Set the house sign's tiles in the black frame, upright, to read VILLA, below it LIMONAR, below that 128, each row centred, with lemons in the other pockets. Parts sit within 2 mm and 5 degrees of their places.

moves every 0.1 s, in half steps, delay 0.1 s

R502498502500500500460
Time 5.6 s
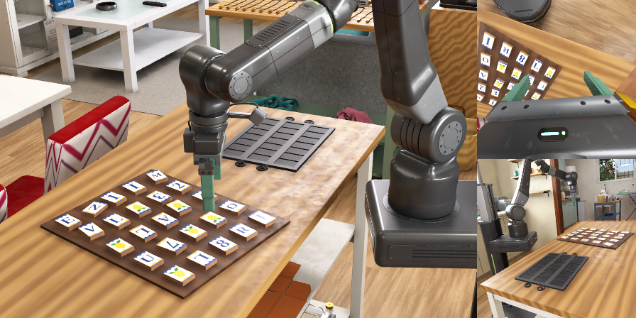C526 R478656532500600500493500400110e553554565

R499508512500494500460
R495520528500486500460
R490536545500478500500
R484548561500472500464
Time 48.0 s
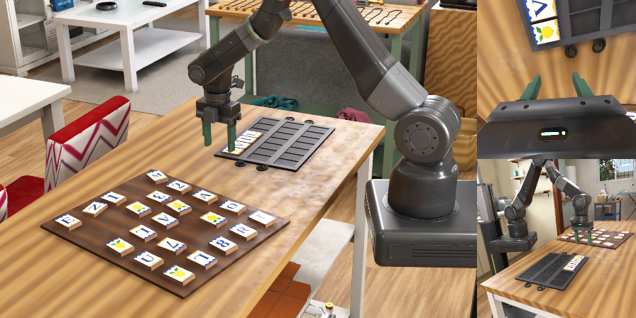C526 R476697669500600500584500446063e526574627

R459498406498506500500
R459498406500506500500
R459498406500504502500
R459498406500504502500
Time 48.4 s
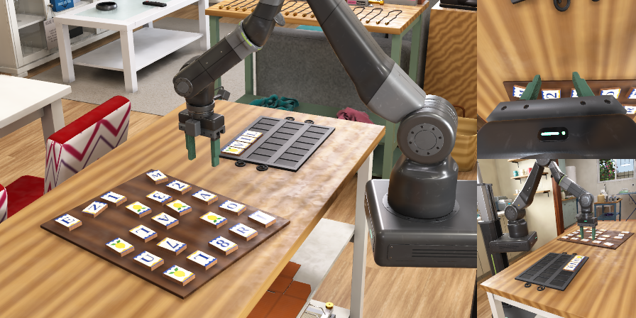C526 R466697648500600500582500443063e521573615

R457498405500506500500
R457500405498506500500
R459500406498504500500
R459498406500504500500
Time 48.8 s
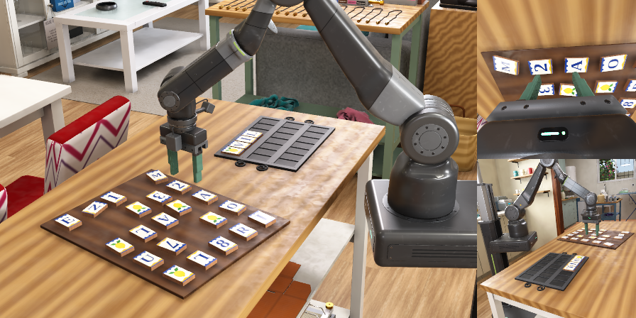C526 R456698627500600500580500439063e518573604

R457498405500506502500
R459498408
R459500408498504500500
R460502412500506500500
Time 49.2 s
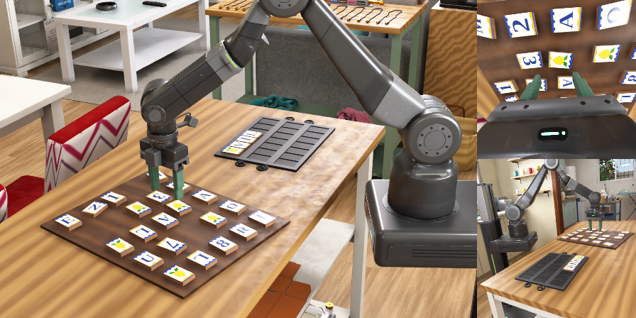C526 R447697607500600500578500437063e514576592

R464506418500506500500
R469512429498504502500
R474518441498504502500
R482520458500504500500
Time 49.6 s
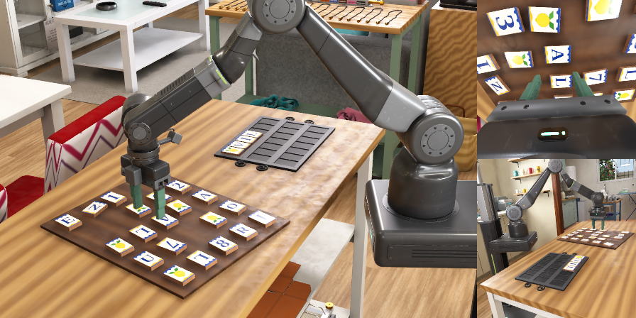C526 R439700590500600500575500434063e510581583

R489518471500504500500
R494514483
R499508492
R500502498500502500500
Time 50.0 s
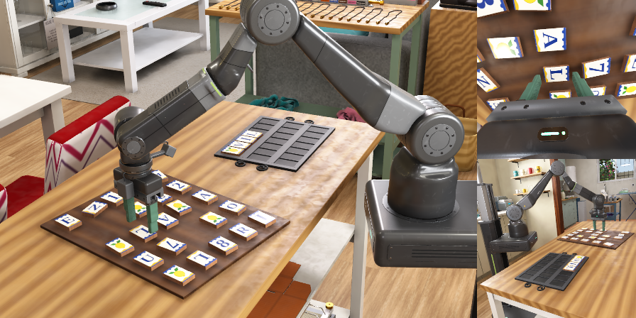C526 R436704584500600500573500432063e507585578

R502500502
hold
hold
R502498500
hold
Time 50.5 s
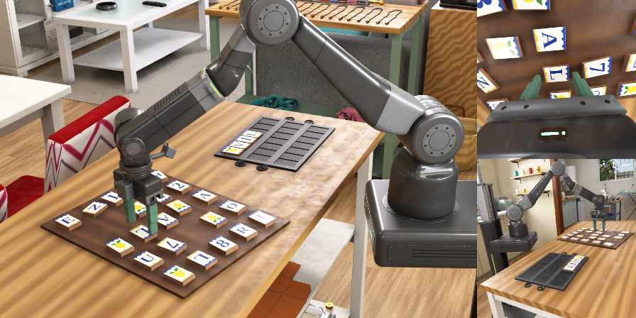C526 R436704584500600500573500431063e507586578

hold
R502498502
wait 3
R502510502
R502522502
R502522502
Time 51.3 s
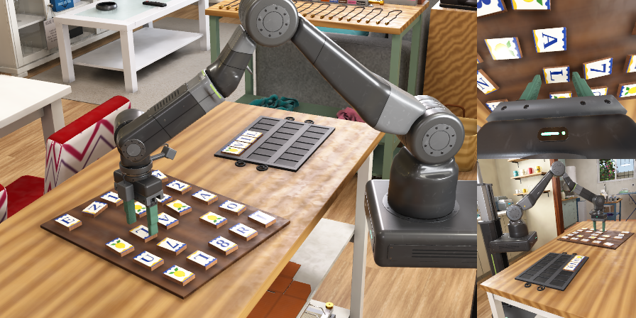C526 R436706584501600500573500431063e506586578

R502512500
R502506500
hold
R502498500
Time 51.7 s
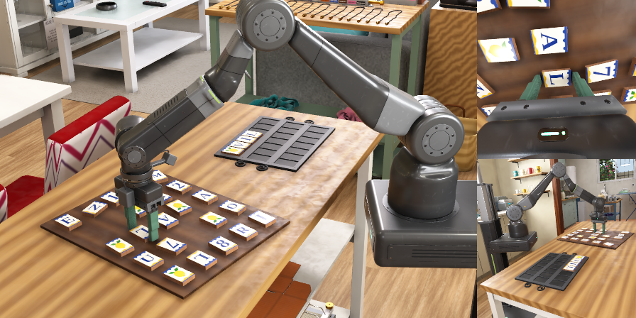C526 R436709584500600500573500431063e505588578

hold
R502498500500500502478
hold
hold
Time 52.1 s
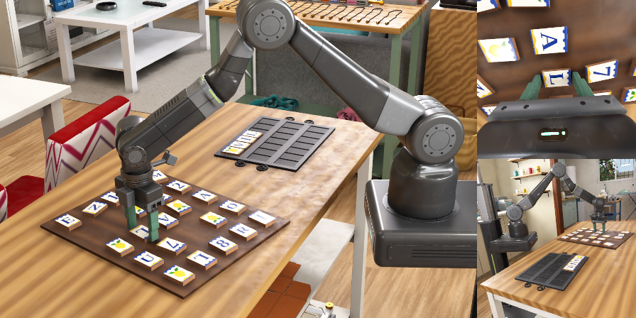C526 R436709584500600500573500431063e505588578

hold
R502496500
R502484500
R504472502500502500500
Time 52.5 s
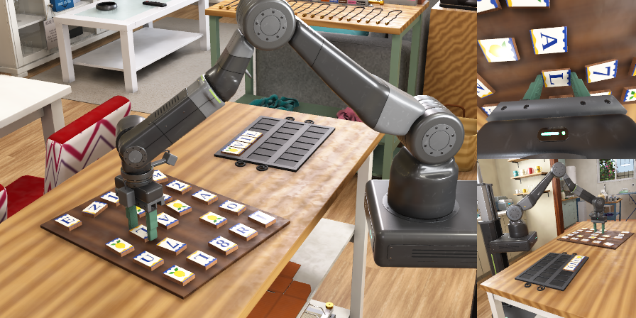C526 R436708584500600500573500431054e505588578

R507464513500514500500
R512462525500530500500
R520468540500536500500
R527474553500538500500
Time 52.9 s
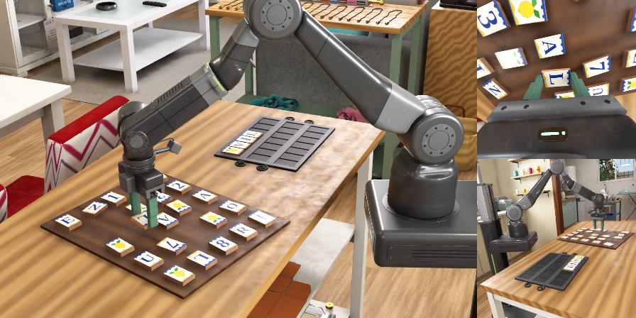C526 R438701588500600500562500421054e508583580

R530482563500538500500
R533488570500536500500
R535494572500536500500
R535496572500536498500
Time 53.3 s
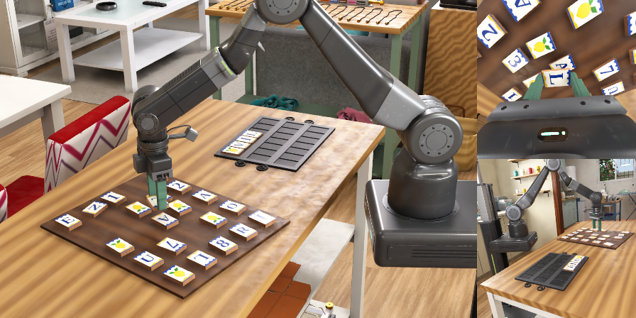C526 R444698602500600500537500407054e512578587

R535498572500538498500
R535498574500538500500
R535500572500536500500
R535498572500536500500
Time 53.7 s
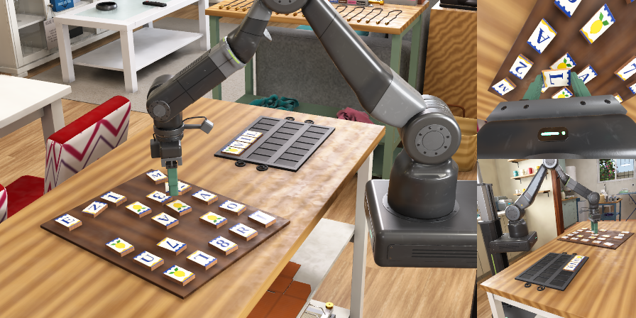C526 R452697618500600500509500400056e515575596

R535498572502536500500
R535498572502536500500
R535500570500538500500
R535498572500538500500
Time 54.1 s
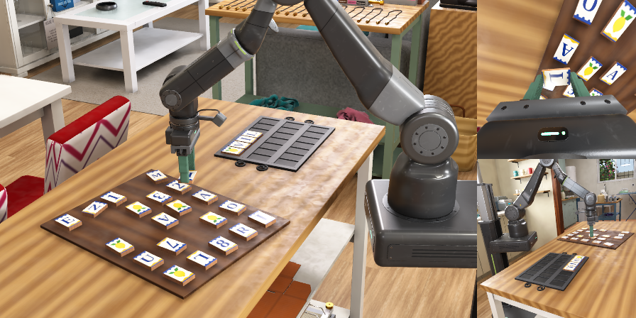C526 R459698634500600500481500402054e518573605

R535498572500536500500
R535498570500536500500
R535498570502536500500
R535498572502536500500
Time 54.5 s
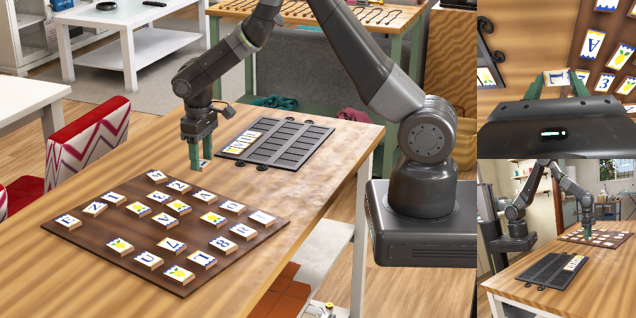C526 R467698650500600499454499411054e521573614

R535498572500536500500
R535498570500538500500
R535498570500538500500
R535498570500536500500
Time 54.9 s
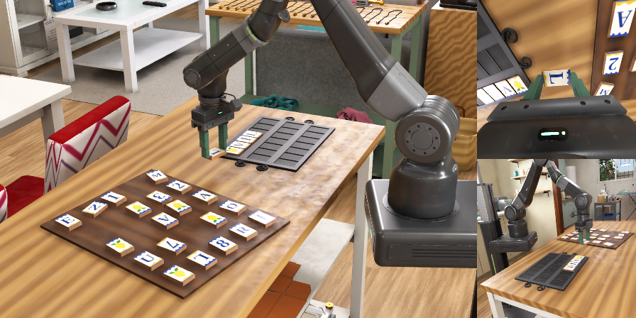C526 R475697666500600500431499428054e524573622

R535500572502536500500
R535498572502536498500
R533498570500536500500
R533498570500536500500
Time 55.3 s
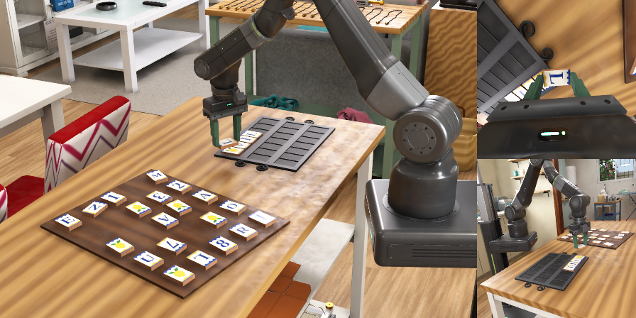C526 R482698682500600500414500450054e527574632

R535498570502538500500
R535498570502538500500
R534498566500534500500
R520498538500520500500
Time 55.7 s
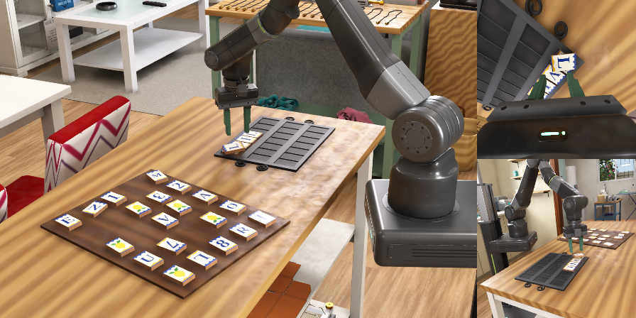C526 R490698698500600500403500476041e531577641

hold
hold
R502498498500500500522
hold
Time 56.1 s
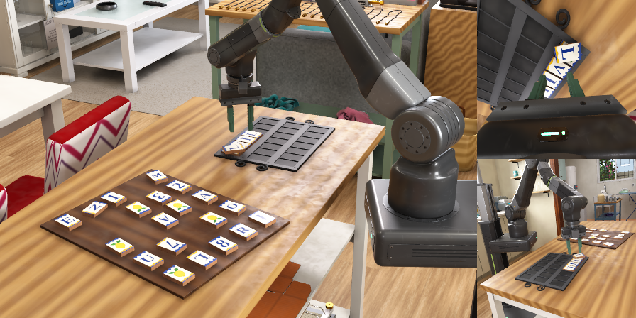C526 R491698701500600500402500482041e532578643

hold
hold
hold
hold
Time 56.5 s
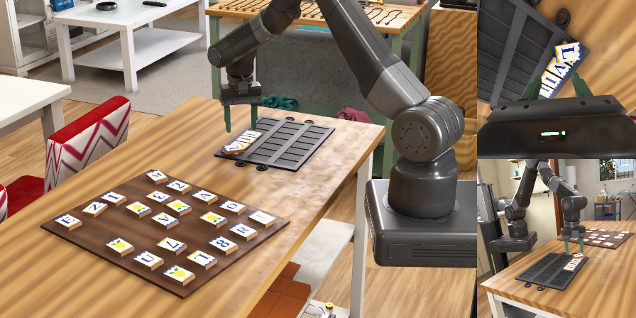C526 R491698701500600499402500482063e532578644

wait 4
R500498496
hold
hold
hold
R487508467500494500500
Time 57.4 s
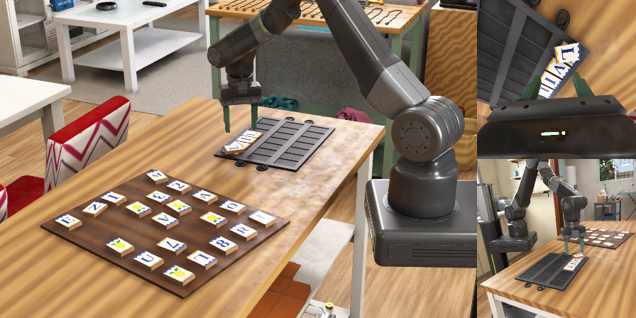C526 R491698701500600500402500482063e532578643

R474516439500488500500
R476514441502488500500
R486508462502492500500
R494502481
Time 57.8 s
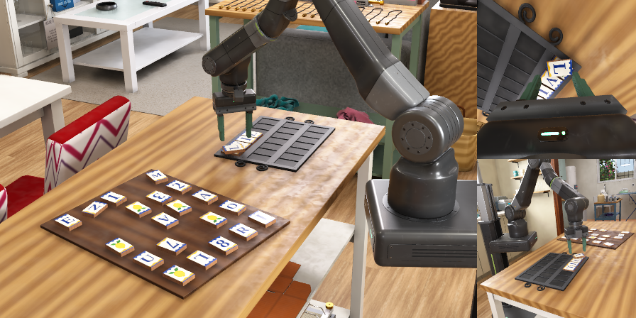C526 R487700691500600500403500476063e529578639

R499500494
hold
hold
hold
hold
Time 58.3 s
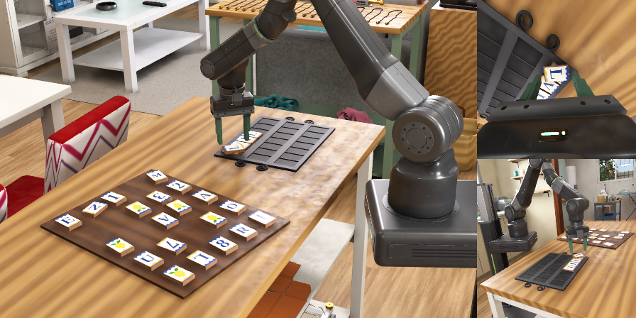C526 R486701689500600500403500474063e528578638

hold
R502508500
R502518500
R502522500
R502518500
R502512498
